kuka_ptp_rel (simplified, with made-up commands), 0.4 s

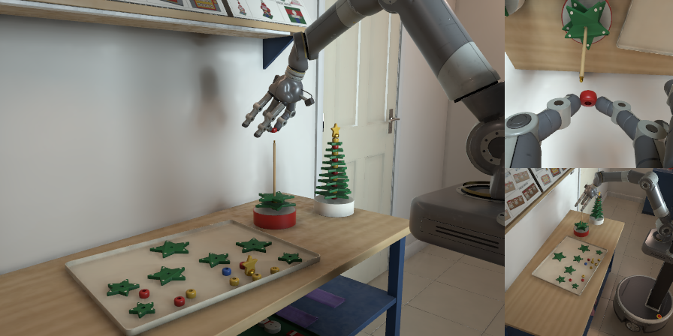R joints -24 27 -33 87 14 52 -131, 762 12 345, 46 6 -88, -14 99 0, 18, tips 0 -23 176, 30 102 173, 0 18 178, -30 102 173. Torso joints 730. Base. Camera -318 916 482, 78 -59 -20, -60 -80 -1

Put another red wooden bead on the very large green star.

PTP_REL {A1 1.70, A2 0.98, A3 0.75, A4 -0.34, A5 1.22, A6 -0.51, A7 -1.45}
GRIP(2.4)
